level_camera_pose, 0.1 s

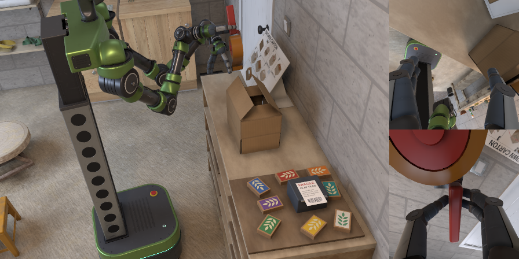R 119 750 1722, 99 0 16, -14 47 87, 16, tips 0 -16 144, 12 19 147, -12 16 146. L 50 1003 1771, 0 90 -45, 66 -33 -67, 126, tips 0 75 146, 12 -74 147, -12 -74 146. Base. Camera 1193, -5 61 79, 100 8 0
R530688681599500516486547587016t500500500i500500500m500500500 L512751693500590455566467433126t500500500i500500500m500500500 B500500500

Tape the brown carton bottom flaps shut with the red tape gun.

R537678664599500517485538591001t500518492i500480492m500483493 L523739681500593464567473431126t500499500
